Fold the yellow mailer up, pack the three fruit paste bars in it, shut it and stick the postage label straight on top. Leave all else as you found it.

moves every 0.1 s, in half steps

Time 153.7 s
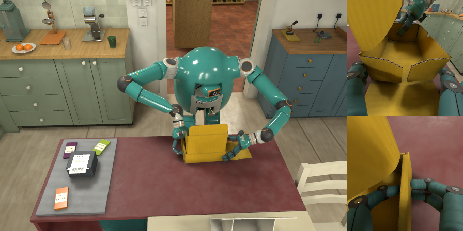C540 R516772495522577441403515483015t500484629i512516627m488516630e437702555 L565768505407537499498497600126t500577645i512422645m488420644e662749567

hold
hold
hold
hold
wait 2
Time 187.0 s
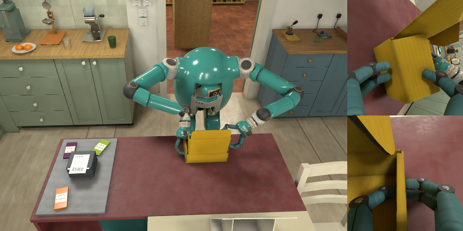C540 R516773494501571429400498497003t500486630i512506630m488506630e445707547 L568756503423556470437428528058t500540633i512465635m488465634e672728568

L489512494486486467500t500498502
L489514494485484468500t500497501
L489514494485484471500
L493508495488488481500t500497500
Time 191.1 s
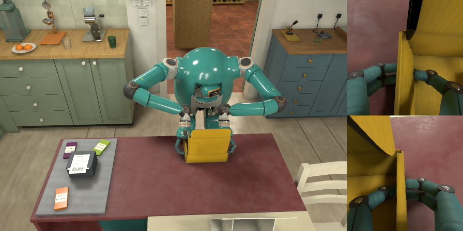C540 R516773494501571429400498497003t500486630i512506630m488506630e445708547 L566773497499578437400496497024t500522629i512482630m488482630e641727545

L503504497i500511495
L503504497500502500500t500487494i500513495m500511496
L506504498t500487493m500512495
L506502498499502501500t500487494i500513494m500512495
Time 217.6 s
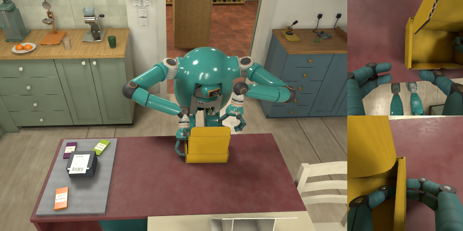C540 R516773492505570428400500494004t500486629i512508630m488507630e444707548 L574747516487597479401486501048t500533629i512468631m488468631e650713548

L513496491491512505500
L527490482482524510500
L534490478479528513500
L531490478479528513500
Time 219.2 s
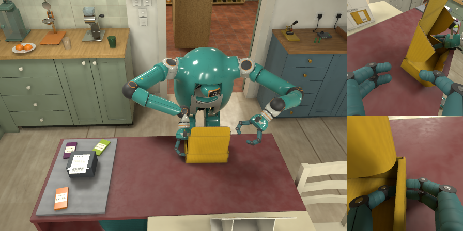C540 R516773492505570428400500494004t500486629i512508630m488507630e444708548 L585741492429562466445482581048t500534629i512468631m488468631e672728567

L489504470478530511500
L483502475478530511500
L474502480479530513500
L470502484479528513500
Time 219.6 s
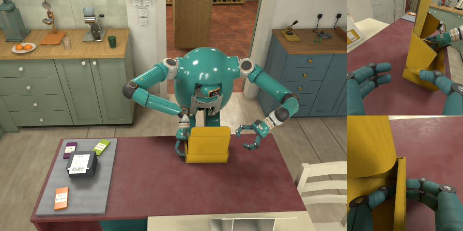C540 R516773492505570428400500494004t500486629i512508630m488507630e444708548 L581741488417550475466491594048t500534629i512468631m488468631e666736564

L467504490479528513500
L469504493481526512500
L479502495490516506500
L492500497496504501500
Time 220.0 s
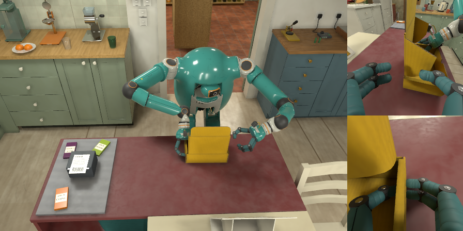C540 R516773492505570428400500494004t500486629i512508630m488507630e444708548 L575741487411542482480499598048t500534629i512468631m488468631e660741560

hold
L500502500500500500500
hold
L496500498t500496500i500504500m500504500
L474500501t500488500i500512500m500512500
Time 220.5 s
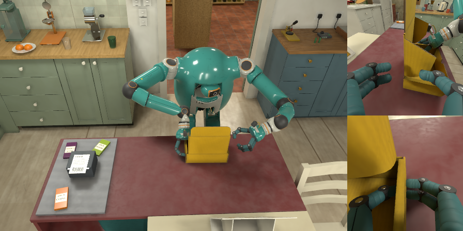C540 R516773492505570428400500494004t500486629i512508630m488507630e444708548 L575741487411542482480500598047t500533629i512469631m488469631e659741560

L449500503i500512500m500512500
L442502501t500488500i500512500m500512500
L451502499t500492500i500511500m500511500
L460502498t500494500i500505500m500505500
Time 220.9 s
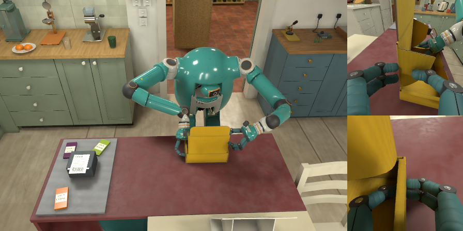C540 R516773492505570428400500494004t500486629i512508630m488507630e444708548 L566741487411542482481500598022t500520629i512481631m488481631e655742557

L463500498t500495500i500499499m500505500
L465502499t500503499i500503498m500503499
L469504498
L478502496t500502500i500507499m500507498
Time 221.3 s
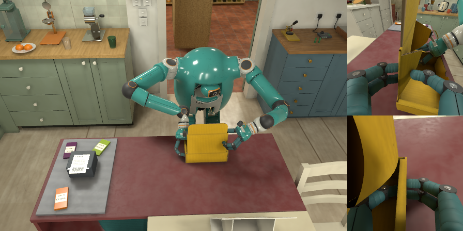C540 R516773492506570429400501493004t500486629i512509630m488507630e443707548 L558741487411542482481500598017t500519628i512485630m488485631e652742554

L483502493t500498499i500505499
L488502492t500496499i500504499
L491500492t500495499i500504499m500505499
L495500494t500495499i500504499m500505498
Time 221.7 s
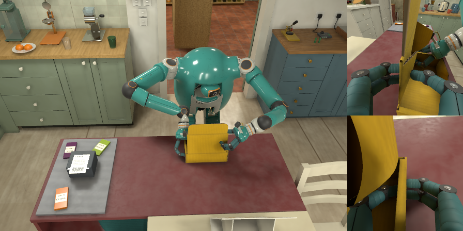C540 R516773492505570429400501493004t500486629i512509630m488507630e444707548 L555741486411542482481500598010t500517628i512490629m488489630e649741553

L496500496i500504499m500505498
L497502497t500496499i500504499m500506498
Lt500495499i500504499m500506498
L499502499i500505498m500506498
Li500505499m500506498
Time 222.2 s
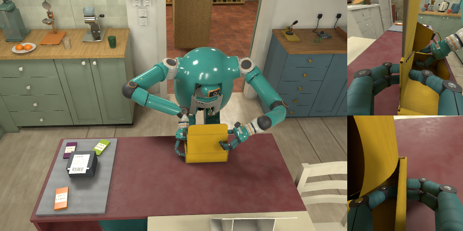C540 R516773492506570429400501493004t500486629i512509630m488507630e443707548 L555741485411542482481500598005t500515628i512493629m488491630e649741553

Lt500497500i500503499m500505499
Lt500499500i500502499m500504499
Li500501499m500502499
Lt500499500i500501500m500501500
L496502501t500501500i500499500m500499500
L498502504t500502500i500498500m500498500
Lt500504500i500496500m500497500
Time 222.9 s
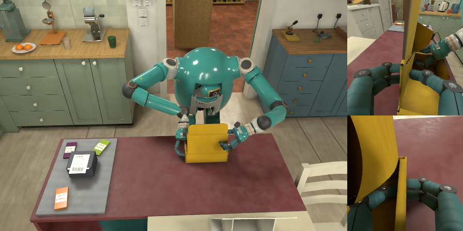C540 R516773492506570429400501493004t500486629i512509630m488507630e444707548 L555741485411542482481500598008t500516629i512492630m488490631e649741553

L503502503t500504500i500496500m500496499
L504500504t500512500i500484500m500485499
L507500505t500521503i500480500m500481499
L508500503t500522504i500482501m500478499
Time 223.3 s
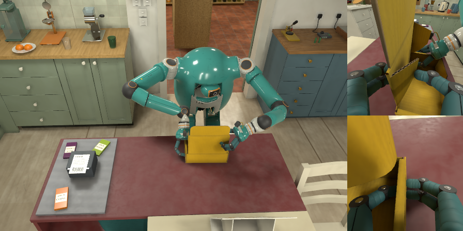C540 R516773492505570428400501493005t500486629i512508630m488507630e444708548 L556741487411542482481500598033t500528630i512479630m488477630e650742553

L513502502t500517503m500489500
L517502501m500497500
L524502500t500502501
L533500500t500498501
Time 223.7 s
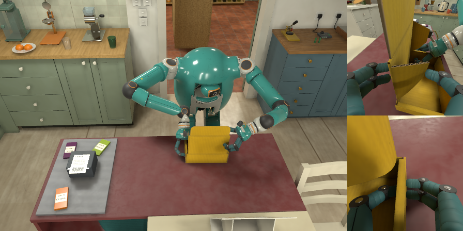C540 R516773492505570428400500494005t500486629i512508630m488507630e444708548 L559741487411542482480500598060t500545632i512468631m488467630e652742555

L545500500t500495501
L555500499t500494500
L574502501t500492500
L578502506t500493498
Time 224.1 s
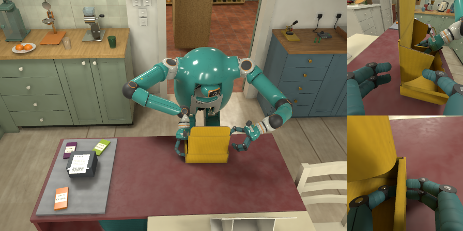C540 R516773492505570428400500494004t500486629i512508630m488507630e444708548 L571741488411542482480500598054t500539633i512468631m488468630e658742559

L553502506t500495498
L520500501t500497498
Lt500498498
Lt500499498
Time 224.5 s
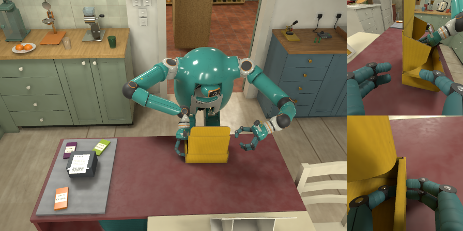C540 R516773492505570428400500494004t500486629i512508630m488507630e444708548 L578741488411542482480500598049t500534631i512468631m488468630e662742562

hold
hold
R499506499t500512492i500491496m500490494 L525496513509488495500
R494504500t500517488i500486493m500486491 L551492527519478491500
R470504500t500518488 L563488535523474490500
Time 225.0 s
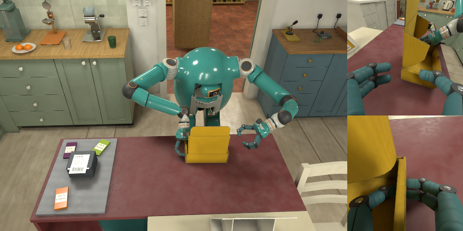C540 R516773492505570429400500494004t500486629i512508630m488507630e444707548 L584740491414546478472495596048t500533630i512468631m488468630e667739566

R445504498 L562490536523474490500
R428504497i500486492 L560488535523474490500
R428504497m500486491 L560490535525474489500
R428504497e457484549 L563490535523474487500
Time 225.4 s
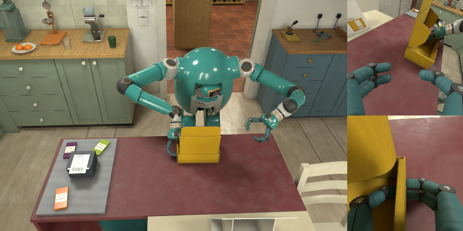C540 R505773492505570428400500494004t500486629i512508631m488507630e435706557 L595738498422555471456483588048t500533630i512468631m488468630e678730576

R428504497e459482550 L563490535522474489500
R428504497e462486550 L560490532523474490500
R431504497e467488548 L559492533525474489500
R435504496 L562488533523474490500
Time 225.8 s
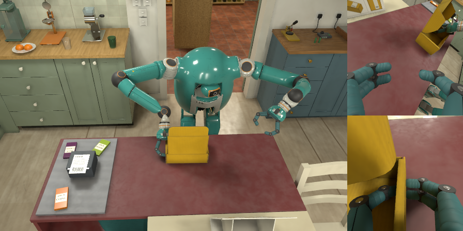C540 R489773491505570429400500494004t500486629i512508631m488507630e427702567 L611736506435568467435473571048t500533630i512468631m488468630e685718587

R442504498 L562490533523476490500
R456504499 L560492532523476490500
R466504498 L556488530522476489500
R480502499 L536494519515484492500
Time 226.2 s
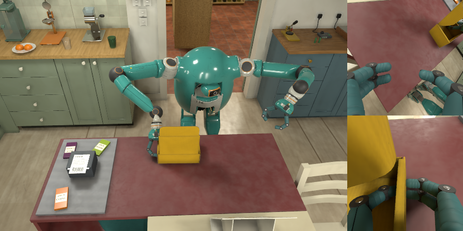C540 R480773491505570429400500494004t500486629i512508631m488507630e423700573 L623734512445577468423468555048t500533630i512468631m488468630e688708596

hold
hold
hold
Rt500514491i500489494m500489494 L516496509506494498500
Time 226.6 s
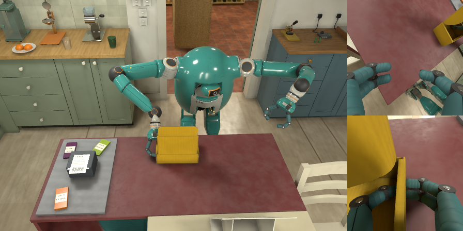C540 R479773491505570429400500494004t500486629i512508631m488507630e423700574 L626734514448579468420467550048t500533630i512468631m488468630e688706597

Rt500505497i500496498m500496498 L533494519513486494500
Rt500499500i500501500m500501500 L541492522515482492500
Rt500498500i500502500m500502500 L540494521515482492500
Rt500497500i500504500m500504500 L541494519515482492500
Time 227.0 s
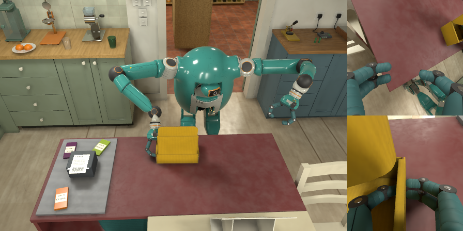C540 R479773491505570429400500494007t500484630i512509631m488508630e423700574 L634732518456585471413467537048t500533630i512468631m488468630e689700602

Rt500496500i500504500m500504500 L541494522517482493500
Rt500488501i500514500m500514500 L541494522517482493500
R501498501t500479501i500519500m500519500 L540494521515484492500
R503472516506504500500t500486500i500518500m500519500 L541494522515484492500
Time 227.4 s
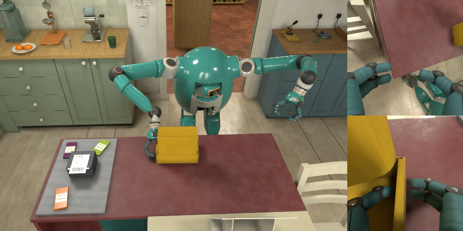C540 R478773491505570429400500494030t500473630i512521631m488520631e422700574 L643731523464590476407468521048t500533630i512468631m488468630e688695606

R504444531513508499500t500493500 L541492522515482492500
R503436537521506500500 L541492522515482492500
R501448537528502502500t500501501 L540494521515484492500
R501458531533500500500t500501500 L525498513510490496500
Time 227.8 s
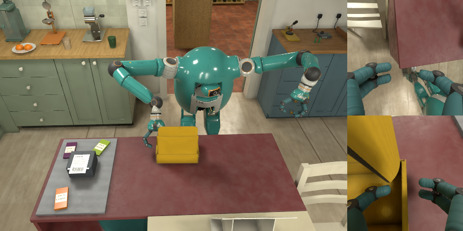C540 R479762499502580440400500498049t500466630i512532631m488532631e422693579 L652730528472594481404472506048t500533630i512468631m488468630e688691609

R500462530534500499500t500501499 L508500503504496499500
R498462534534498499500
R495464539534498496500
R493464544534498494500
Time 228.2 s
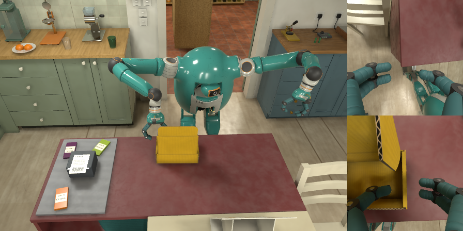C540 R478754507503592461400502497048t500467630i512532631m488532631e422689580 L653730528472594483404472503048t500533630i512468631m488468630e688691609

R492466545534498496500
R493464555534498499500
R492462563534500502500
R490462573535502506500
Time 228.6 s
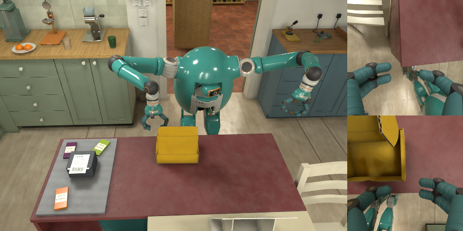C540 R476746519504599485400504497048t500467629i512532631m488532631e422687582 L653730528472595483404472504048t500533630i512468631m488468630e688691609

R492462572532502509500
R493478546519500507500
R496492517
hold
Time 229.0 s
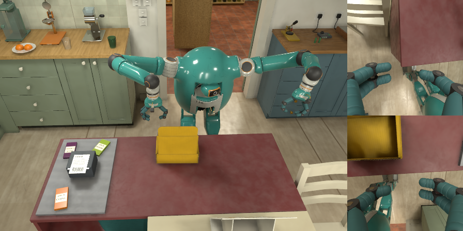C540 R475741529500600499400500497048t500467629i512532631m488532631e422686583 L653730528472594483404472504048t500533630i512468631m488468630e688691609

hold
hold
hold
hold
L500498503
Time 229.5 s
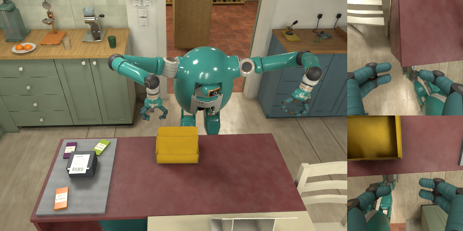C540 R474741529500600500400500497048t500467629i512532631m488532631e422686583 L653730528472595483404472504048t500533630i512468631m488468630e688691609

hold
L500500500
hold
hold
Lt500501502i500498502m500499503
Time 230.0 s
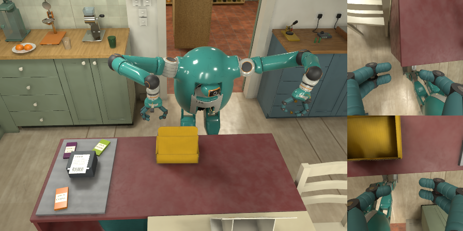C540 R475741529500600500400500497048t500467629i512532631m488532631e422686583 L653730528472595483404473504048t500533630i512468631m488468630e688691609

Lt500509509i500489509m500490510
Lt500523516i500474515m500475516
Lt500535514i500469514m500469514
Li500474507m500474507
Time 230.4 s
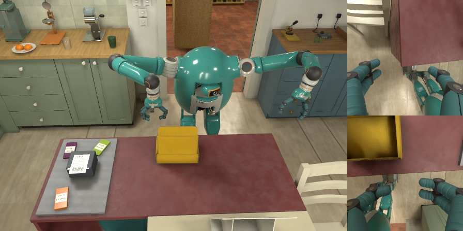C540 R475741529500600500400500497048t500467629i512532631m488532631e422686583 L653730528472595483404473504106t500562647i512438647m488439647e688691609

Lt500518501
Lt500509498i500491499m500491499
hold
Lt500502499
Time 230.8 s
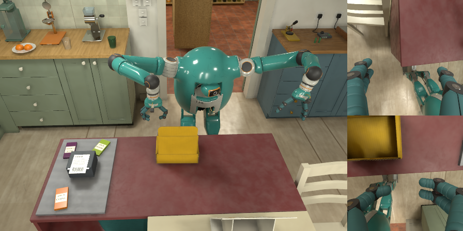C540 R474741529500600500400500497048t500467629i512532631m488532631e422686583 L653730528472595483404473504126t500575645i512426646m488427647e688691609

Rt500499502i500502502m500502502
Rt500491510i500511510m500510510
Rt500477516i500526516m500526516
Rt500464513i500531513m500531513
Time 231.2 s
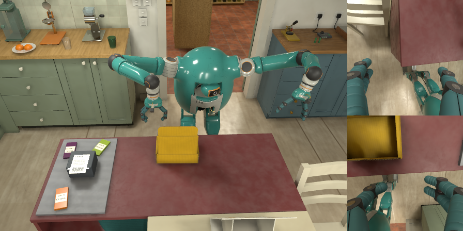C540 R474741529500600500400500497070t500457640i512544641m488544641e422686583 L653730528472595483404473504126t500575645i512426646m488426647e688691609

Rt500472507i500526506m500526507
Rt500482501
Rt500492499i500509500m500509500
Rm500505499
hold
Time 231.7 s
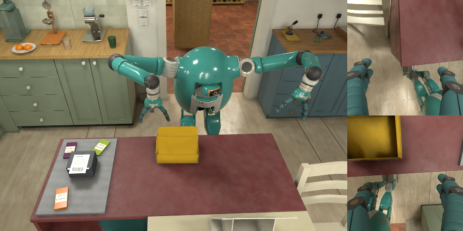C540 R474741529500600500400500497126t500426646i512574647m488573647e422686583 L653730528472595483404473504126t500575645i512426646m488426647e688691609

B500499500
B501497500
B502494500
B502490500
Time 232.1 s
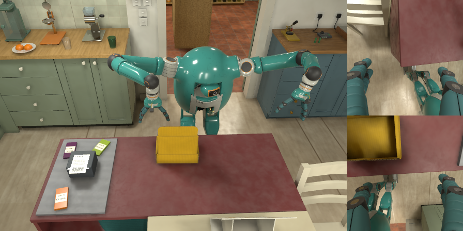C540 R474741529500600499400500497126t500425645i512574647m488574647e421686582 L653730528472594483404472504126t500575645i512426646m488426647e687691609

B503487500
B504484500
B505481499
B506478499
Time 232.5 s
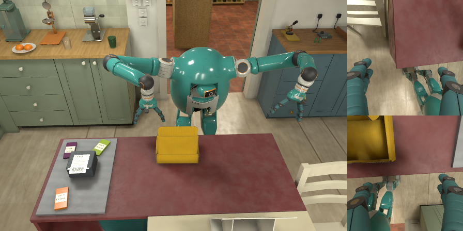C540 R467741527500600499400500498126t500425645i512574647m488574647e414686581 L646730526472594483404472504126t500575645i512426646m488426647e680691607

B506476500
B507473500
R500500500 B507470500
B508468499
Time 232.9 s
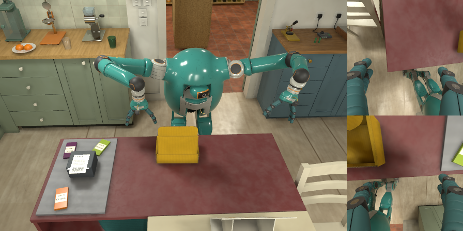C540 R455741524500600499400500498126t500425645i512574647m488574647e403686577 L634730522472594483404472504126t500575645i512426646m488426647e669691603

B509467499
B509465500
B509463500
B509462500
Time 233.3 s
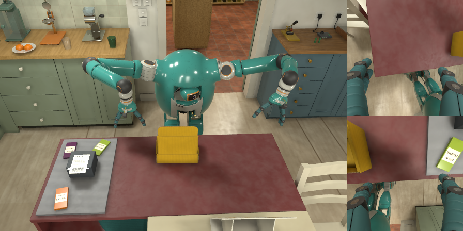C540 R441741519500600500400500498126t500425645i512574647m488574647e388686573 L619730518472594483404472504126t500575645i512426646m488426647e654691598

B510462499
B510461499
B510460499
B510460500
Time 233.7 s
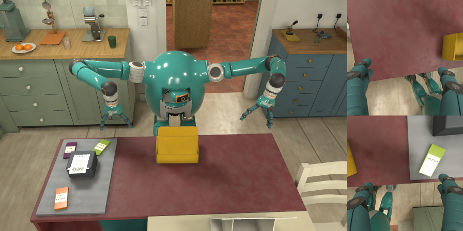C540 R424741514500600500400500498126t500425645i512574647m488574647e371686568 L602730512472594483404472504126t500575645i512426646m488426647e637691593

B510460500
B510461500
B510462499
B509463499
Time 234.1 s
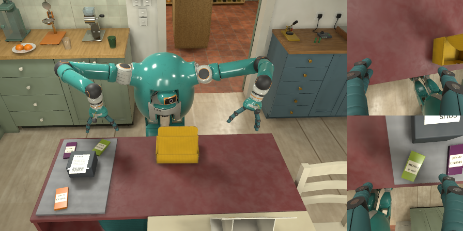C540 R407741509500600500400500498126t500425645i512574647m488574647e354686563 L585730507472595483404473504126t500575645i512426646m488426647e620691588

B509464500
B509466500
B508468500
B507470499
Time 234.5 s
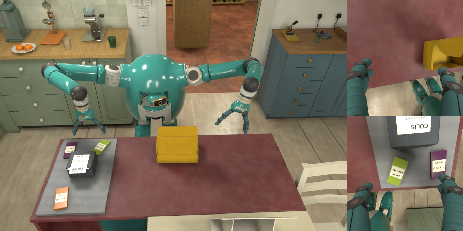C540 R393741505500600499400500498126t500425645i512574647m488574647e340686559 L572729503472595483404473504126t500575645i512426646m488426647e606691583

B507472500
B507474500
B506477500
B505480499
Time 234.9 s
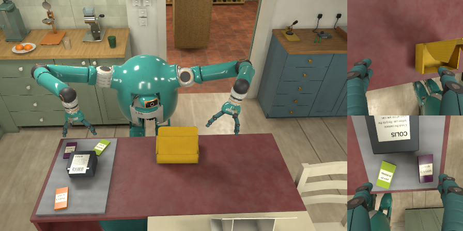C540 R382741502500600499400500498126t500425645i512574647m488574647e329686556 L560729500472595483404473504126t500575645i512426646m488426647e594691580

B504483499
B504486500
B503489500
B502492500
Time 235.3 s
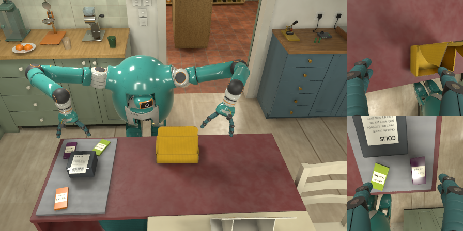C540 R374741500500600500400500498126t500425645i512574647m488574647e322686554 L553729497472595483404473504126t500575645i512426646m488426647e588691578

B501495500
hold
hold
hold
